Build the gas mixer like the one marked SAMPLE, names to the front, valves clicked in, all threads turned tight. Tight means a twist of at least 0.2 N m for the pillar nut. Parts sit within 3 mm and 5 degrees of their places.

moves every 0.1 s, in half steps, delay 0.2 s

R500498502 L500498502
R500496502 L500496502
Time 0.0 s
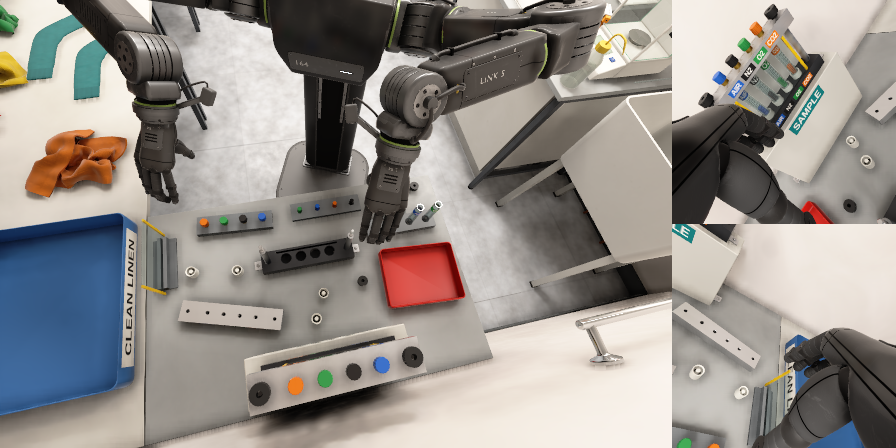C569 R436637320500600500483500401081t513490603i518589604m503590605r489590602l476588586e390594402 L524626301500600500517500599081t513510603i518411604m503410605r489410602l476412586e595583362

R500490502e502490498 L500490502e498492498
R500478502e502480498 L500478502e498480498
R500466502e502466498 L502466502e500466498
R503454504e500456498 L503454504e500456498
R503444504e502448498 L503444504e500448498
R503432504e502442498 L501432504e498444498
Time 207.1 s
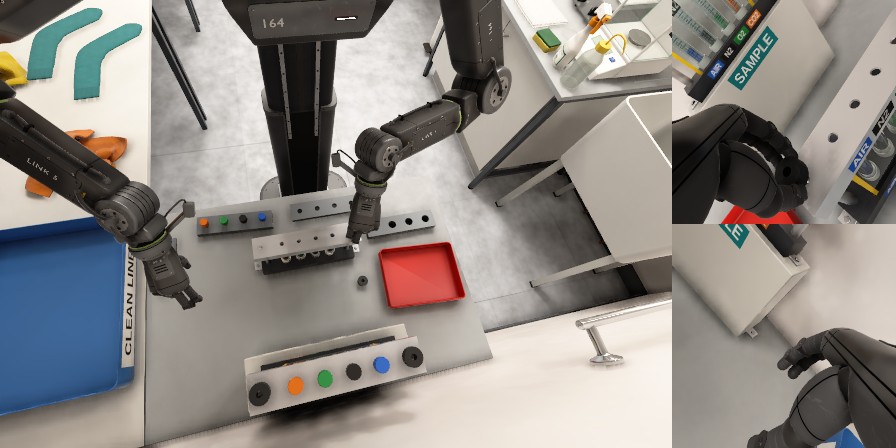C569 R438665275500600500538500408062t513502605i520577606m506577606r492534555l482533550e377581333 L523668309501600502513498599019t513476604i520444605m505445605r491464547l482465543e587625377

hold
hold
L501500504500502500500
L501500504500516500500
L501502504500530500500
L501502504500540500500
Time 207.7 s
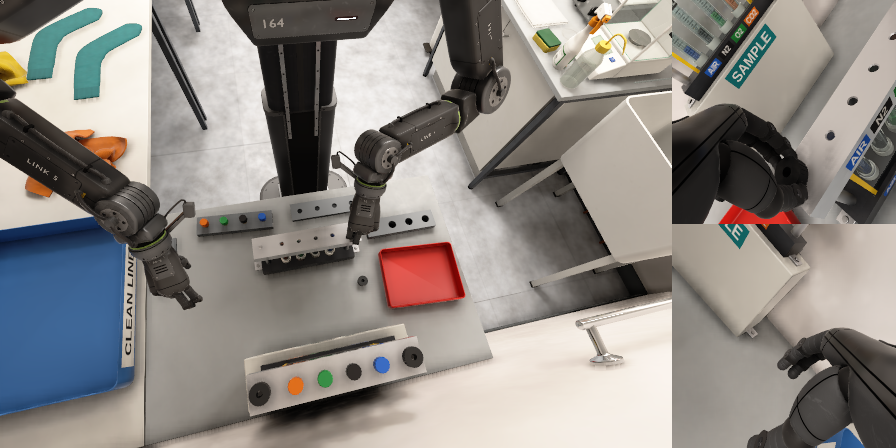C569 R438665275500600500538500408062t513502605i520577606m506577606r492534555l482533550e377581333 L523669309501600501514498599019t513476604i519444606m505445605r491464547l482465543e587625377

L503500504500544500500
L500500502500546500500
L500500502500548502500
L501502504502548502500t500487496m501506498
L503500504502546502500
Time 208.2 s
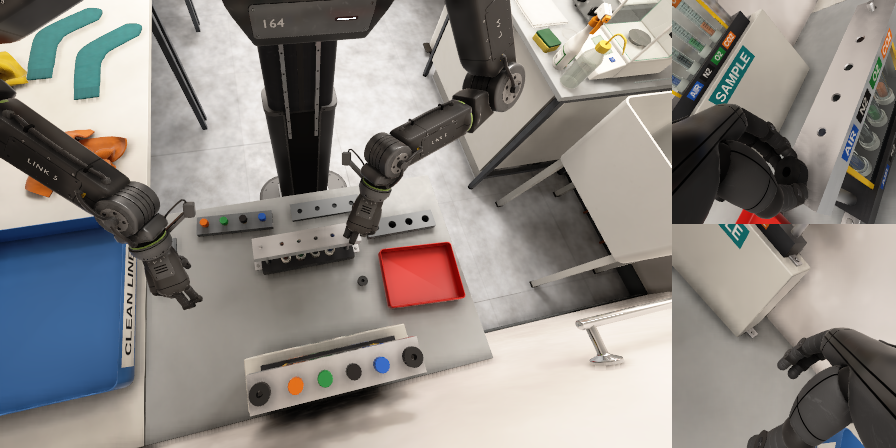C569 R438665275500600500538500408062t513502605i520577606m506577606r492534555l482533550e377581333 L523669309501600501537499593019t514476604i519444606m505445605r491464547l482465543e592621375

L503500504500546500500
L503500504500546500500
L501500504500546500500
L502500502500546500500
L502500502500546500500
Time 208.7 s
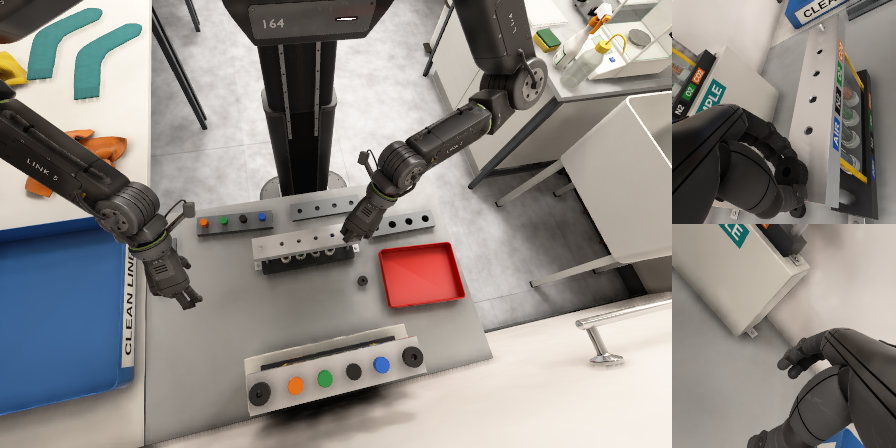C569 R438665275500600500538500408062t513502605i520577606m506577606r492534555l482533550e377581333 L523669309501600501565498576019t513476604i519444605m506445605r491464547l482465543e598614370

L502500502500544500500
L500500502500532500500
hold
hold
hold
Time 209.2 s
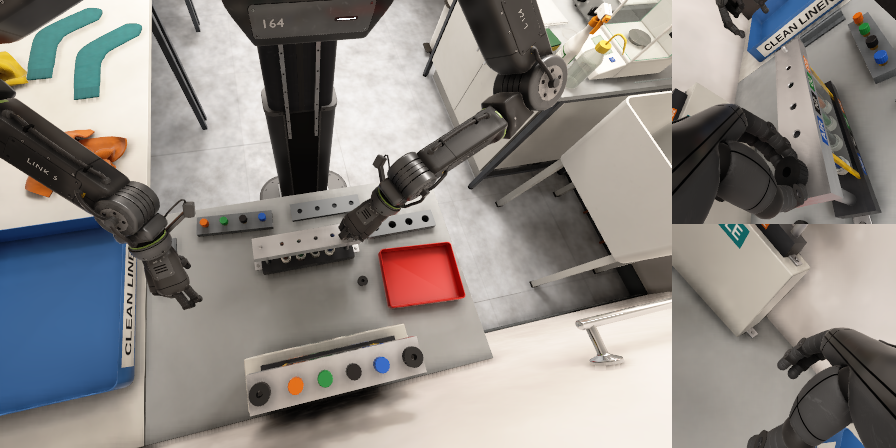C569 R438665275500600500538500408062t513502605i520577606m506577606r492534555l482533550e377581333 L523669309502600500585498553019t513476604i519444605m506445605r491464547l482465543e600609364

hold
L499500490500496500500t500491498i500506499m500504499
L493500477500492500500t500497500i500502500m500501500
L488500469500490500500t500501500i500499500m500499500
L481500468500488500500i499497500m500497500
L478498475500488500500t499498499i500496500m500496500
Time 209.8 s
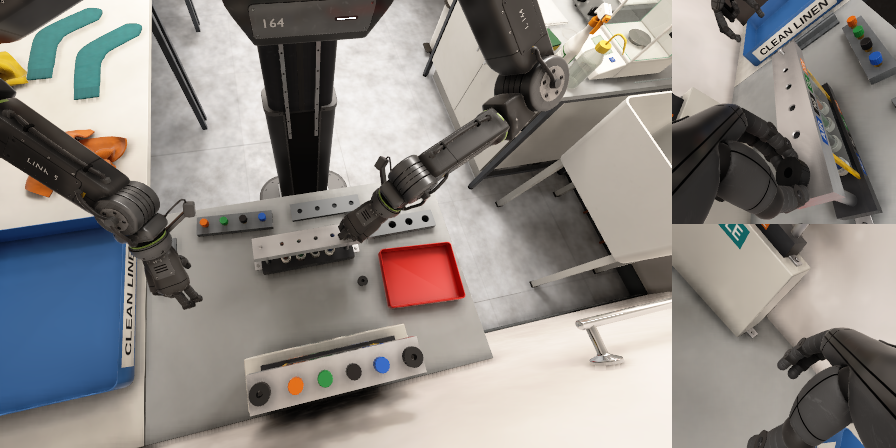C569 R438665275500600500538500408062t513502605i520577606m506577606r492534555l482533550e377581333 L523669308502600501586498552020t514479605i520445606m506446604r491464547l482465543e600608363

L475498481498488500500t500496499i500496500m500496500
L474498490498488500500t502497499i500495500m500495500r500500501l500500501
L473498498498488502500t503496499i500496500r500500503l500501503
L477496507498488502500t506494500m500497501r500501503
L478496513498488500500t508493500r500502505l501502504
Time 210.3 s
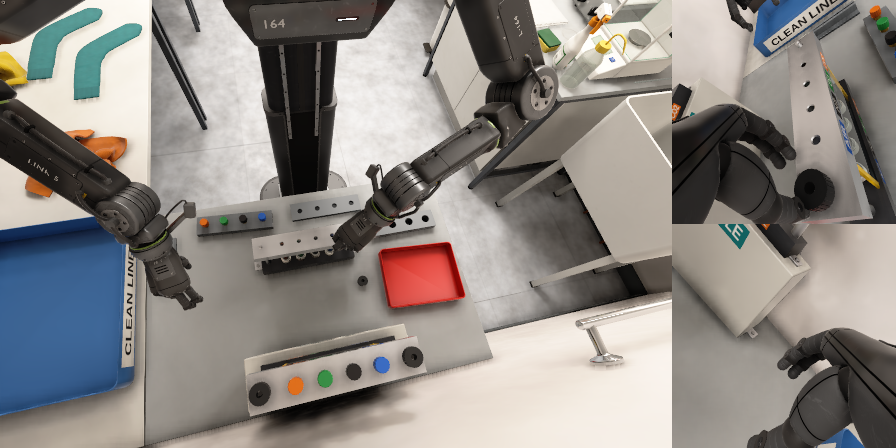C569 R439665275500600500538500408062t513502605i520577606m506577606r492534555l482533550e377581333 L520670302502600501581498558034t508487605i519440606m506441605r491464547l482465543e596611360

L480496519500488500500t511492500r500501504l500500503
L483498525500486500500t515492500r500500503
L490498528500486500500t519493501r500500502l500500501
L499500533500486500500t520499501l500500501
L512502529500486500500t516507502r500500501
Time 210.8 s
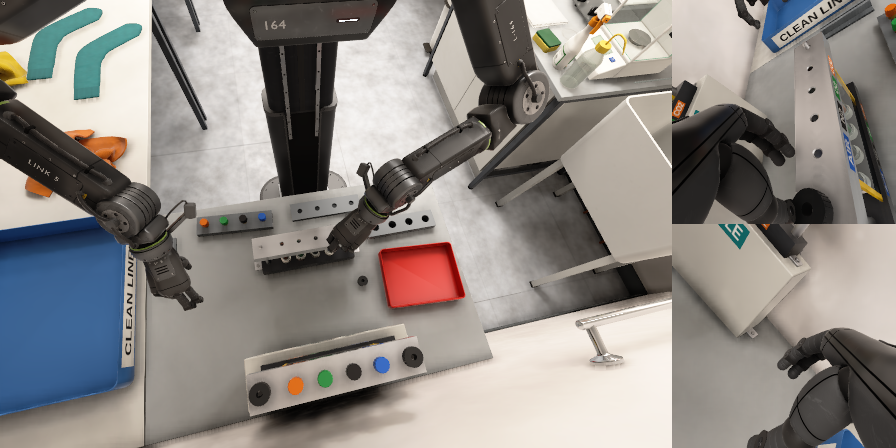C569 R439665274500600500538500408062t513502605i520577606m506577606r492534555l482533550e377581333 L517670303501600501577499564029t502479602i519438606m506438606r491466553l481466548e594614361

L521502519498486500500t507509501r500500501l501500501
L525500507498488502500t495506501
L524500499500488500500t491504501
L523500493500488500500t491502501l500501501
L521498489500488500500t492501500
